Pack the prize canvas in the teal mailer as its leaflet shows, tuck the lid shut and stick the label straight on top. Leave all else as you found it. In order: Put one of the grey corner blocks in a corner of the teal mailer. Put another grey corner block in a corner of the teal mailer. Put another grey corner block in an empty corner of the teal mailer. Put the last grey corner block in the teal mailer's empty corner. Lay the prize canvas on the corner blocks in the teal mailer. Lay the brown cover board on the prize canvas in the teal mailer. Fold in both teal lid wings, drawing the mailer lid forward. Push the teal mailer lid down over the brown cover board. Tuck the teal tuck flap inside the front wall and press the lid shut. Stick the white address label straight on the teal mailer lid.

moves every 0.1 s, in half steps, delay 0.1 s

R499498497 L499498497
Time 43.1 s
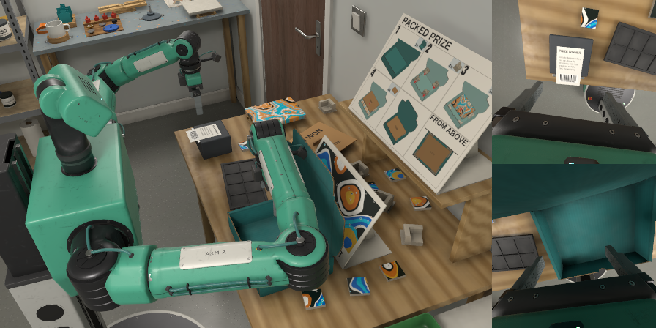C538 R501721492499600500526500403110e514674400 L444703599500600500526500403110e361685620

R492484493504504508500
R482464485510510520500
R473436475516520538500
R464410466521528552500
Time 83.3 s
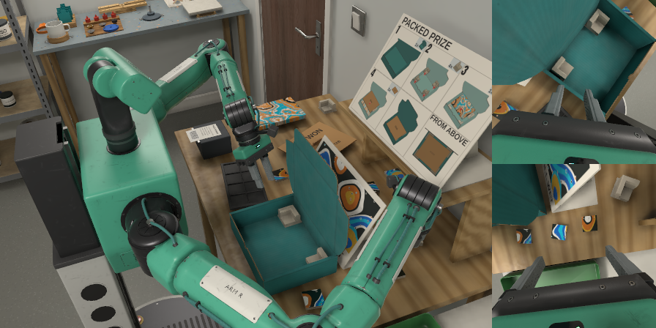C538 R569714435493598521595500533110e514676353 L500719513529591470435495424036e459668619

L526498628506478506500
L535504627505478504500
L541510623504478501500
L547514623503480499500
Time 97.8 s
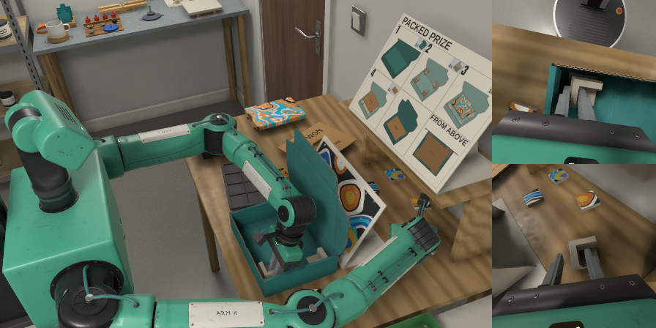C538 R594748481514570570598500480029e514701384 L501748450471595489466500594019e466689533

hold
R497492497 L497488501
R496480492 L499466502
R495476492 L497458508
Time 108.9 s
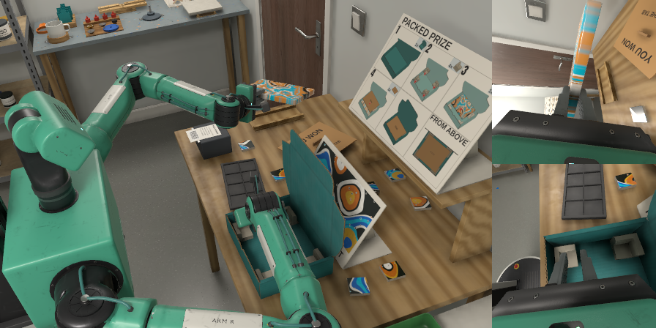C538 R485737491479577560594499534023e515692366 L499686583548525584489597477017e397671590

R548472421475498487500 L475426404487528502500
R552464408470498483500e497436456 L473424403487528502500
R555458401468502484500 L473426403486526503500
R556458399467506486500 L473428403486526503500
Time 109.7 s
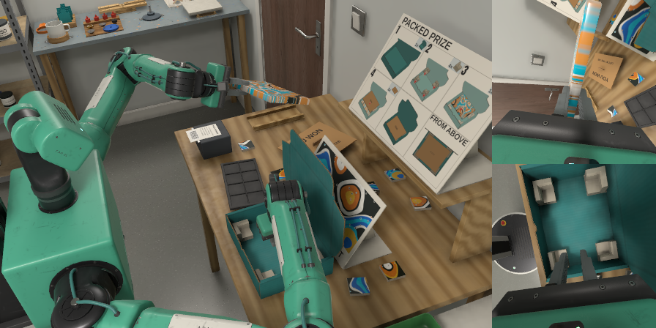C538 R506724456493596527594497533023e512671348 L488658543573543553472589465017e397657587

R516486468487500500500 L474450389487526508500
R505494485 L478462386488524509500
L482480381490524509500e556454463
L489504379495524509500e562460459
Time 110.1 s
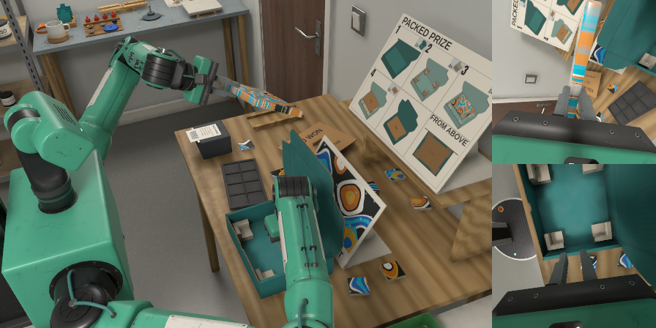C538 R510721448494598518594499534023e511668345 L483648520578552535461584463017e405647582

L495532385499520508500e569472457
L504560401504514506500e578488456
L511580423508508503500e577500458
L516594438508504501500e574508459
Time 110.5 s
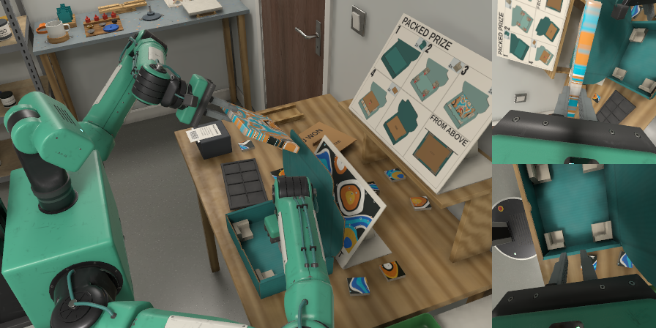C538 R510721448494598518594499534023e511668345 L483655497579557524451581469017e419640572

L516598449509502499500
L516600450511502500500e574520454
L514602454511502500500e563504448
L513606458509502499500e561508448
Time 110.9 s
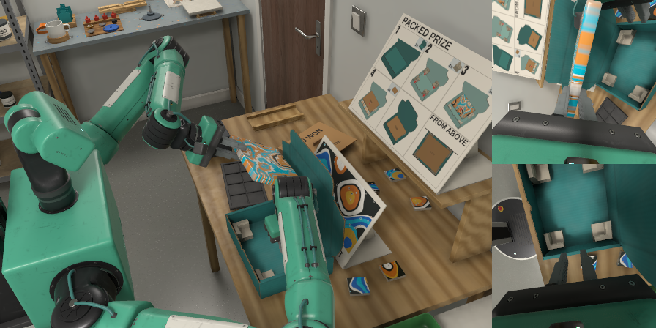C538 R510721448494598518594499534023e511668345 L487678484579555527450583477017e438642559

L512606466506502500500e562530452
L509614469506504502500e564554459
L509610476e551562472
L505602485e538562482
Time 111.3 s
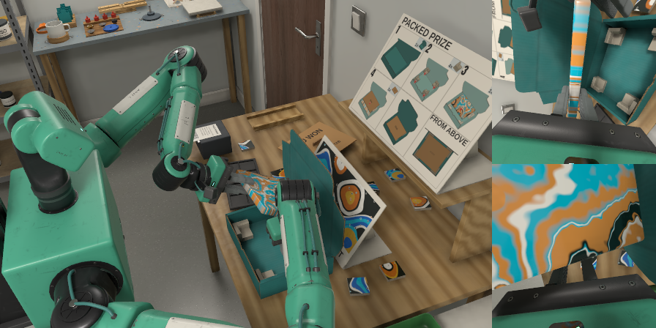C538 R511722447493598519594500533023e510669343 L490701479580552530452585480021e451651551

L501582496e525550490
L498566499
R494490506 L499544497
L499522496504504506500
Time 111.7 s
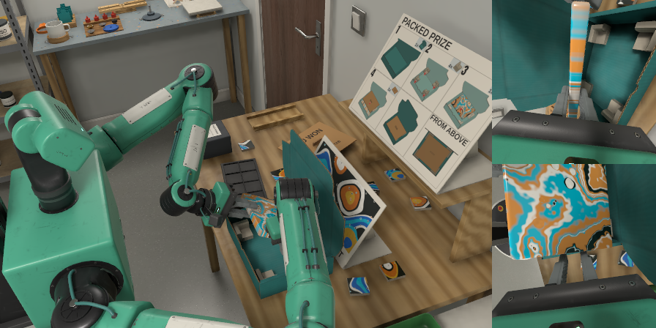C538 R511722447494598517594500533023e511668345 L491717478580552530453586480021e455660549

hold
hold
R496490505
R501490492
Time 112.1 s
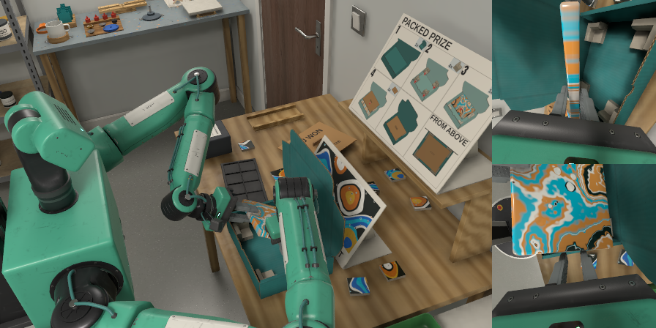C538 R510722447494599516594500533023e511668345 L491718478580551530453586480021e455660548

R507488475
R515480452503498499500
R518476432
R520468422e469494432
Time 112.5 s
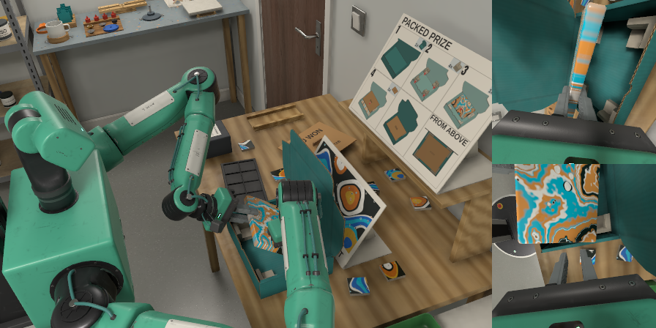C538 R513719440495598517594499534023e508668336 L491719477579553529450585482017e455660548

R520462422e467492433
R515462435e472492449
R509470452
R505480474
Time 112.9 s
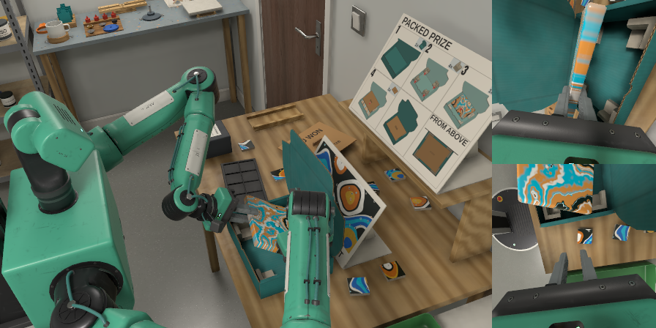C538 R517712425495598518594499534023e501667324 L491719477579553529450585482017e455660548

hold
R497498501
hold
hold
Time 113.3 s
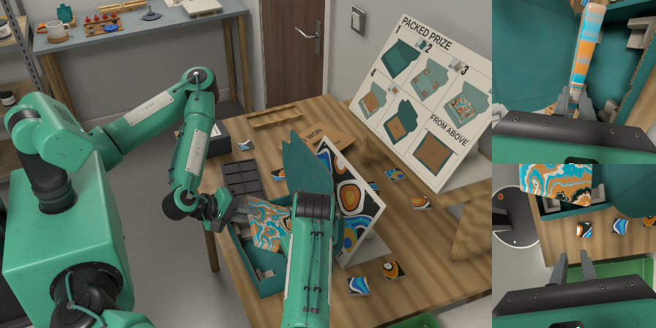C538 R518711423495598517594499534023e501667323 L491719478579553529450585482017e455660548

hold
R497498503
hold
R497498503
hold
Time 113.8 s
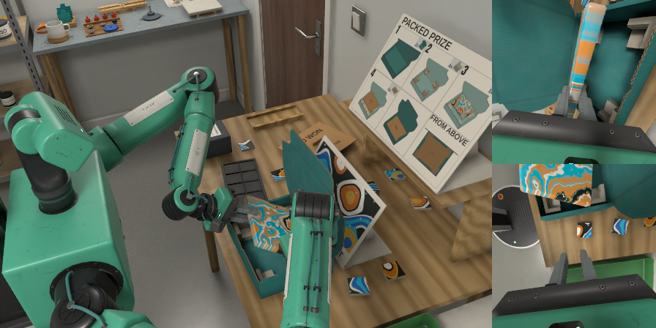C538 R518711423495598517594499534023e501667323 L491719477579553529450585482017e455660548

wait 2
R497498501500500500540 L503498499506488500500e517480472
R497498501500500500540 L507496498512476502500e529462436
R498498499500500500540 L510494495516470504500e531452420
R498498499500500500521 L508496495515472505500e525458426
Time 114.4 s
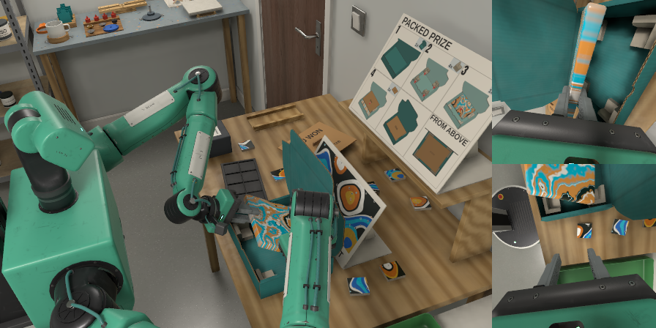C538 R518711423494598517594499534059e501666323 L492719477576553538450585482017e458656542

L503496497509482503500e514476454
L497496501
hold
hold
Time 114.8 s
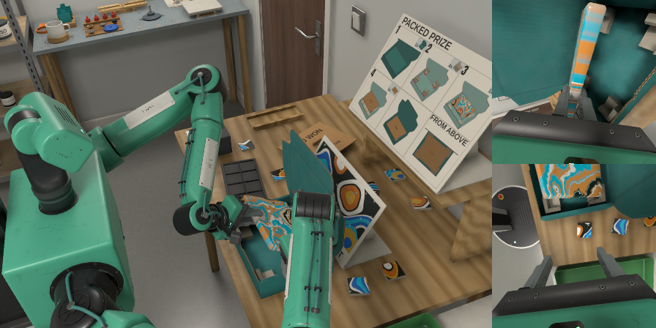C538 R518711423494598517594499534080e501667323 L493718476568552552450585481017e462650531

hold
hold
R498498499 L497498501
hold
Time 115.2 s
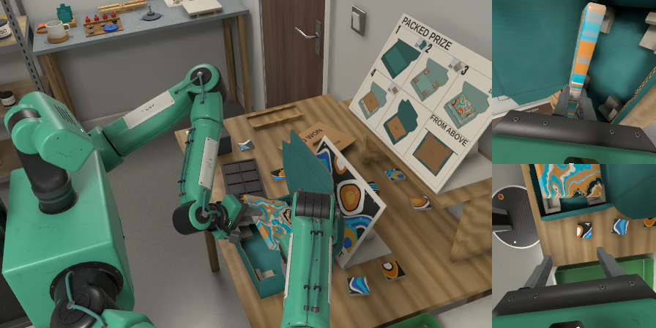C538 R518711423494598517594499534080e501667323 L493718477568552551450585481017e462650532

L497500503
hold
hold
hold
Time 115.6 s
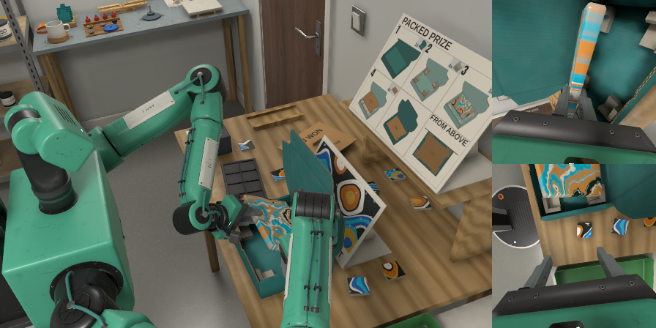C538 R518711423494598517594499534080e501667323 L493719477568552551450585481017e462650532

L499520504e502488488
L502546507e505474468
L502556505e509478463
L499550504498502499500e510502474
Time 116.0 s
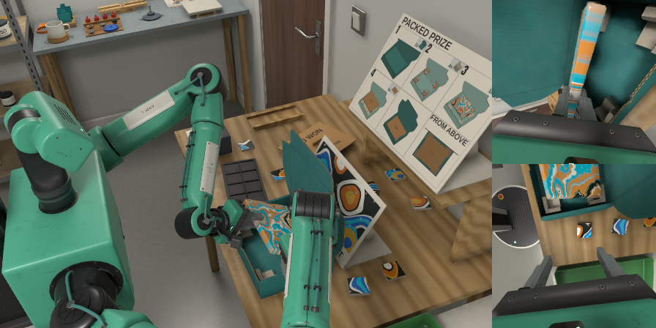C538 R518711423494598517594499534080e501666323 L494727478569552551450585481017e463647526

L497528503
L497510503500500500500
R497498501 L497502501
hold
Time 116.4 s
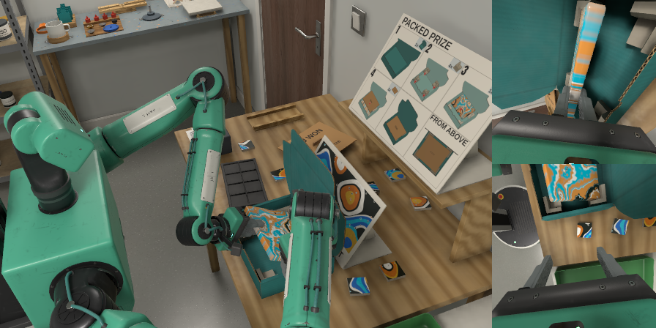C538 R518710423494598517594499534080e501666323 L494730478570551551452585481017e464648524

L499500502499500504540
L503496503498500506540
L507490505497500508540
L509486505498500506540
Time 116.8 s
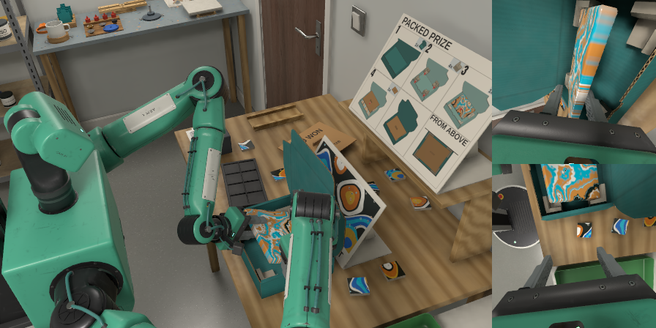C538 R518711423494598517594499534080e501667323 L495730478569553550450584481051e464648525

L507486505496504505540
R496498501 L508490503492508504531
L508492503491512501500
L511492504487516500500
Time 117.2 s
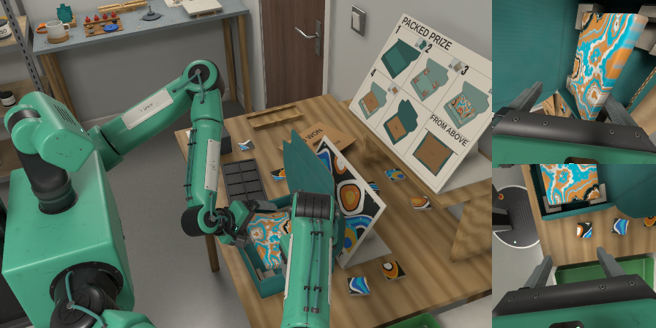C538 R518711423494598517594499534080e501667323 L497728479569557545446582479110e461646530

L512494502485518501500
L506504502487518502500
L498516499488514504500
L500528500486508521500e483512536
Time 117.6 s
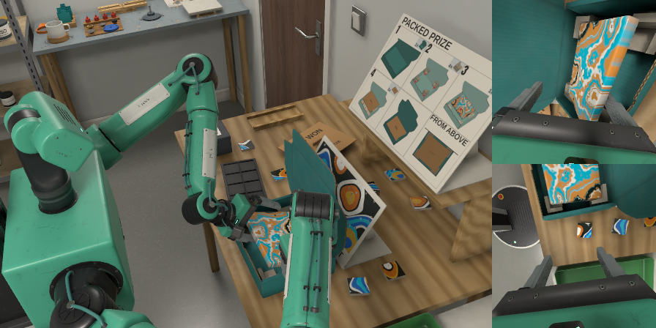C538 R518711423494598517594499534080e501667323 L499729479573562530442578478110e455646541

L504536501483502536500e481514540
L504538501482500544500e482516538
L501540503482500544500e486522533
L499542502483500541500e493526525
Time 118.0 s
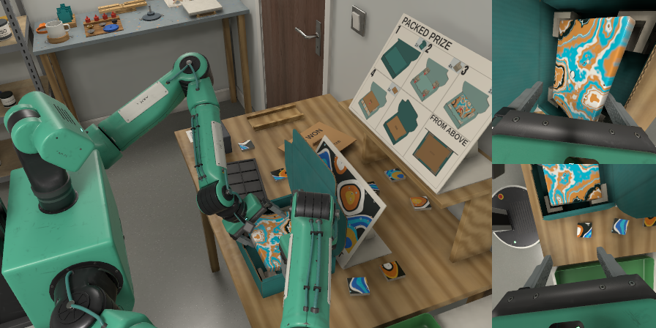C538 R518711423494598517594499534080e501667323 L500737479551584519422554470109e451649548

L497540501486500539500
L496536501488500534500
L496530501490500526500
L496522501491500520500
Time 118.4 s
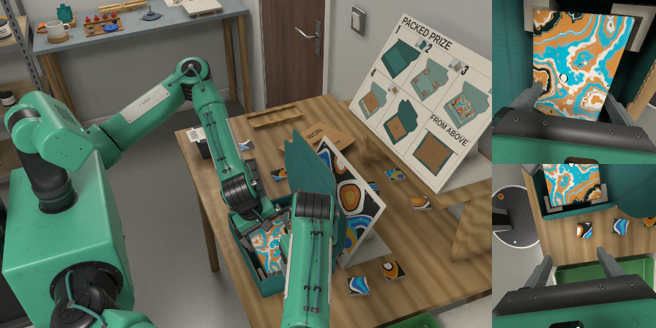C538 R518711423494598517594499534080e501667323 L500745479527596511411529466110e452655551

L496510499493500512500
L494496500498500506500
L492484499
L492474499500500500500
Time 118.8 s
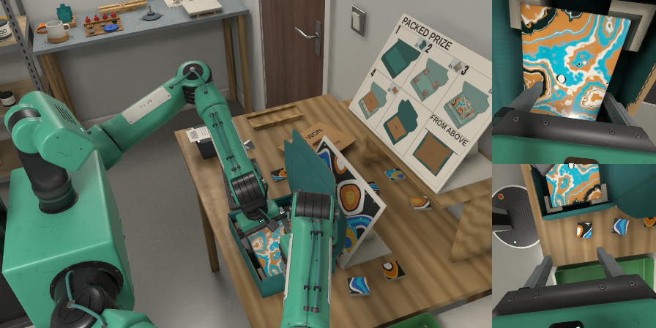C538 R518711423494598517594499534080e501666323 L499745479521597508409523465110e452657552

L492466499
L494452500
L494438500e485464501
L496426499e483458500
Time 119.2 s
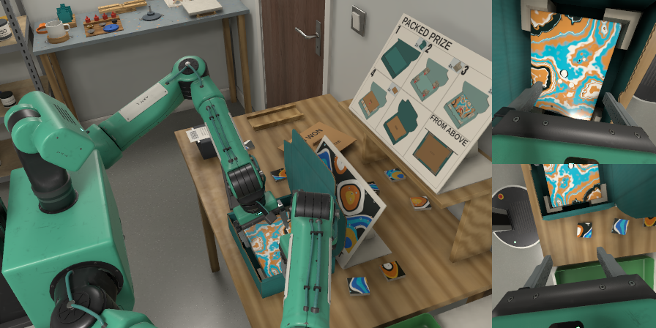C538 R518711423494598517594499534080e501666323 L498737478521597508409523465110e450653553

L498422499e482464502
L497432501e485472499
L497450501e487478500
L499470502
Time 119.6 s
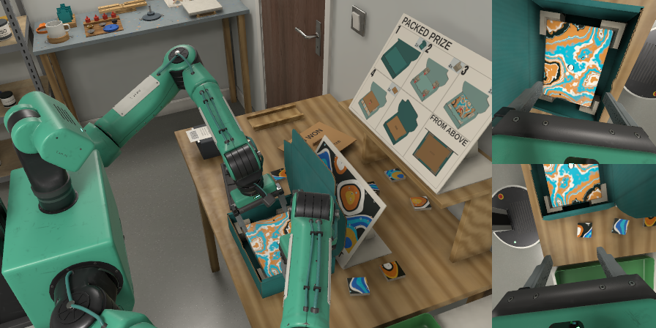C538 R518711423494598517594499534080e501667323 L498723478521597508409523465110e446645553

hold
hold
hold
hold
R490506516512504502500 L496500522496490499460
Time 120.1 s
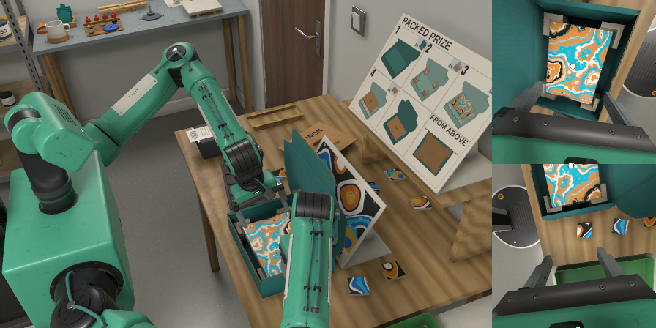C538 R518711423494598517594499534080e501667323 L498720478521597508409523465110e445643553

R483516534524510504500 L495502549491478497460
R476524549533514508500 L497504580485466495460
R476526555540516508500 L498504599481456493500e430524575
R478524549536514507500 L502506613479450493500e416526580
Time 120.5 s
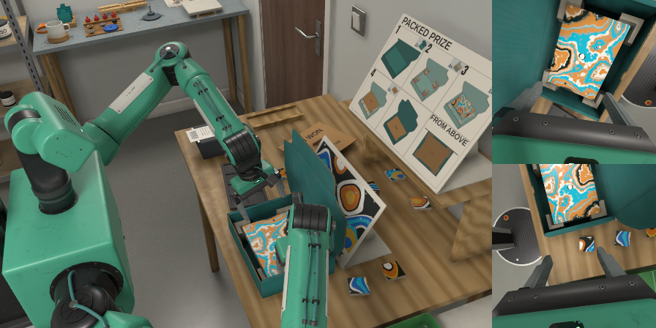C538 R514716432492592539597498525080e499673320 L498721494523597503421521443093e434647566

R483516534528510504500 L506504619481448489460e414532573
R489508519516506502500 L511506621481446487461e415538565
L518506621480444484500e419536554
L529506621481444482500
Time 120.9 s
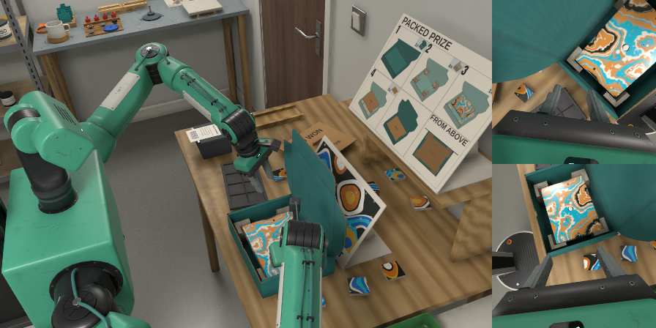C538 R511718437493585551598496519080e498677317 L500723519532595499451516414033e415654580

L537504620483444483500
L547506617486444484500
L555506613489444483500e486520510
L562508610491442484500e506512500
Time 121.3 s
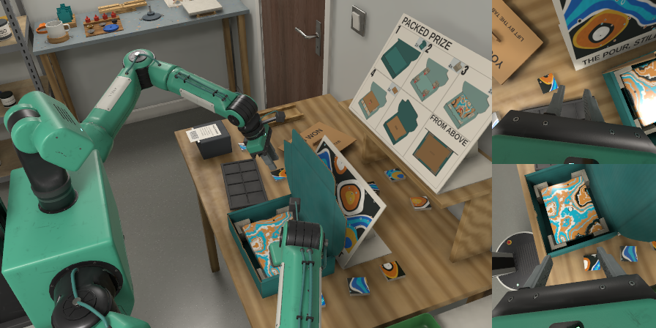C538 R511718437493585551598497519080e498677317 L508724541541591503487509401033e407660585

L567510609493440489500e526508492
L571512604496440492500e548508484
L572512601496438494500e561510478
L572510594498438495500e570508470
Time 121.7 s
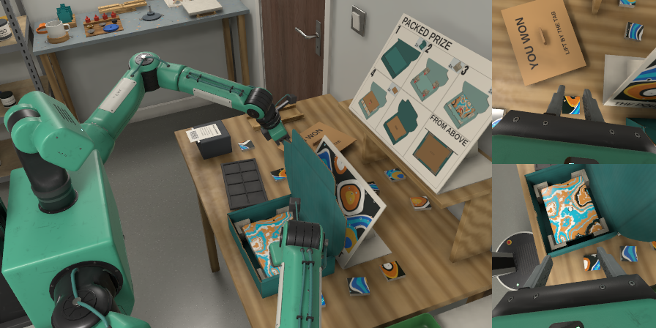C538 R511718437493585551598497519080e498677317 L523727565543589517531504405033e410662584

L567508586497444497500e574510465
L558502570499456497500e568508465
L543498552499468497500
L531500537501482498500
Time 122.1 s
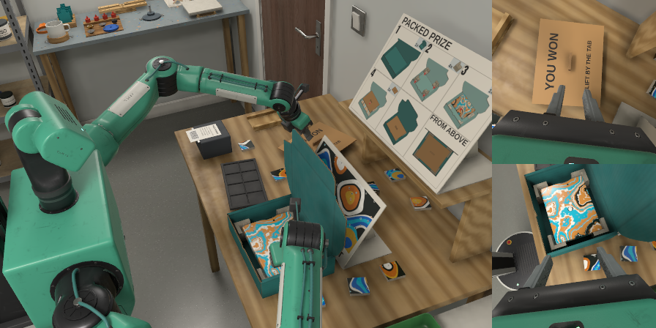C538 R512718437493585551598497519080e498677317 L536729583536589530563500423033e423664578

L522508523
L512506509
L502502501
hold
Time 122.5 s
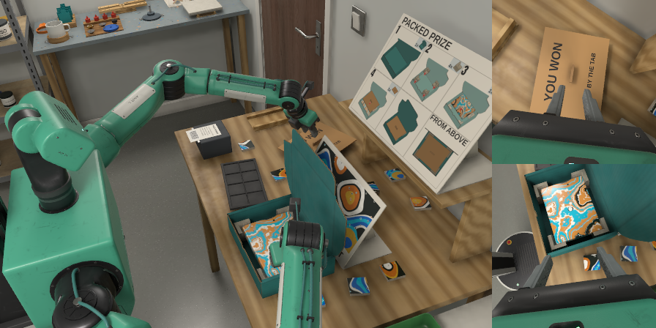C538 R511718437493585551598497519080e498677317 L540730588534588531567500426033e429666575

hold
L507518511
L517540523
L521556529
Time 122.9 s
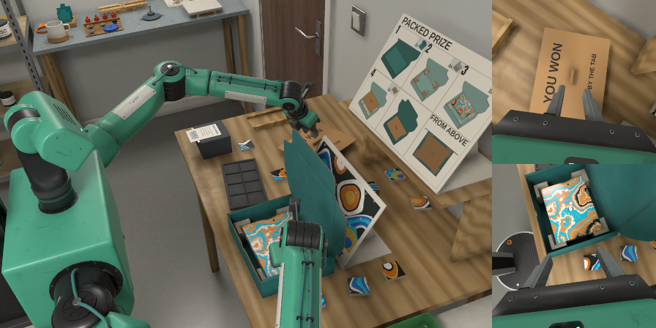C538 R511718437493585551598497519080e498677317 L541735590534588532567500426033e431668574

L522556527500498500500
L519550524e533534478
L515540516501500498500e528526480
L507522509
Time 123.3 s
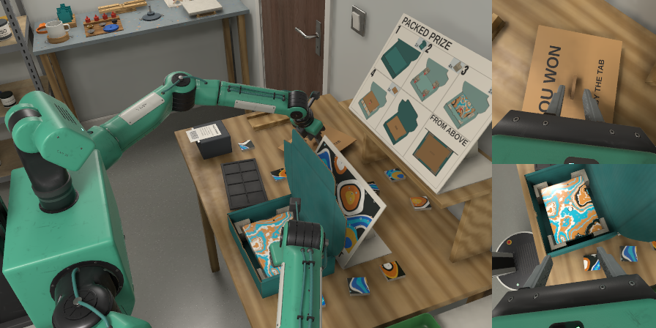C538 R512718437493585551598497519080e498677317 L546746595534588532568500426033e437675571

hold
hold
hold
L498500499500500500467
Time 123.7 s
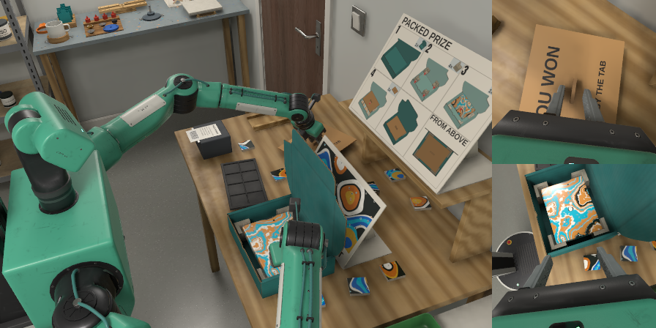C538 R511718437493585551598497519080e498677317 L546747595535588532568500426033e437676571

hold
hold
hold
L498496499
L496478501
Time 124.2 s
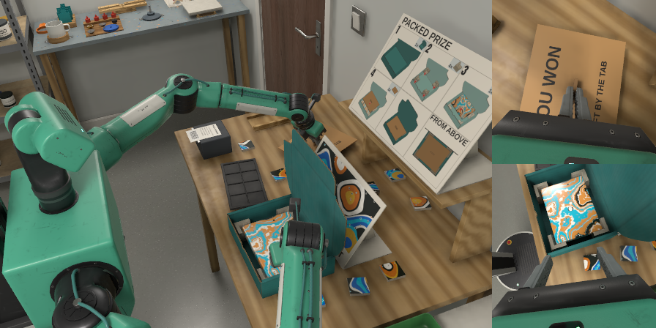C538 R511718437493585551598497519080e498677317 L546747595535588532568500426005e437676571

L490458498
L471454492499506504500
L449464484499514508500
L423470477501524515500e445470533
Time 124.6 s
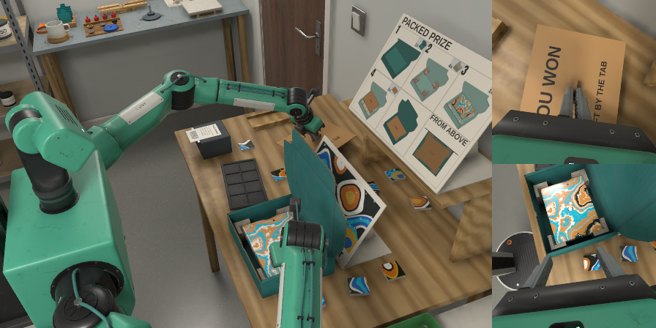C538 R511718437493585551598497519080e498677317 L543740594534589530565501424005e431671575

L405466470501532522500e434464536
L391462465502536524500
L390464462503538522500
L394464457503542520500
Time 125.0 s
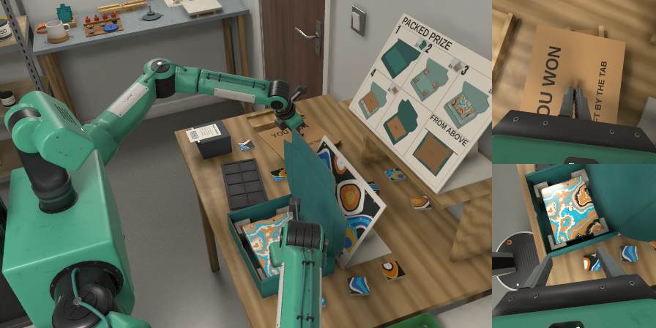C538 R511718437493585551598497519080e498677317 L526734589528592525548509413005e419666581

L396466452503548516500e418484528
L400468441498554510500e412490526
L406470430494558504500e415504523
L412472421489564500500e414514520
